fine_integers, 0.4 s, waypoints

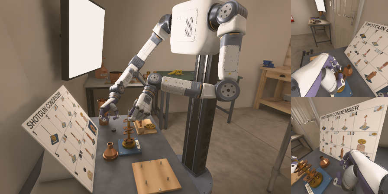R 566 -9 90, -2 77 -64, 100 2 0, 11, tips 17 29 106, 18 65 107, 6 44 74, -10 40 66, -21 39 59. L 533 116 147, 55 -26 -79, -42 -91 1, 2, tips 18 -34 106, 19 -57 109, 6 -45 62, -10 -43 56, -22 -42 51. Base. Camera 815 694 464, -51 -80 -31, -85 53 3
56642,-918,9040,-16767,-17177,-7860,1061,1724,2887,10627,1785,6516,10725,647,4379,7443,-972,4005,6618,-2130,3913,5935,53304,11562,14705,27741,-6026,9482,202,1780,-3403,10627,1865,-5671,10854,635,-4540,6235,-994,-4318,5576,-2168,-4182,5057,0,0,0

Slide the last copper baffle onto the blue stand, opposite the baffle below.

56644,-915,9047,-16767,-17177,-7861,1085,1727,2866,10636,1778,6528,10730,596,4380,7431,-976,4013,6655,-2090,3844,5943,53306,11559,14705,27740,-6025,9481,1511,1786,-2575,10627,1774,-6732,10763,635,-4440,6835,-994,-4018,5876,-2168,-3982,5557,2,6,0
